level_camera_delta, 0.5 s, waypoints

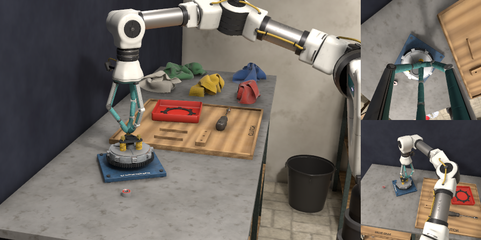R -135 502 1314, 0 100 0, 95 0 31, 0, tips 0 -5 197, 6 2 198, -5 4 197. Base. Camera 609, 1 34 94, 100 -2 0

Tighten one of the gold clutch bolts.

R500503500500646499500t500508497i487493495m511493495 B500501500
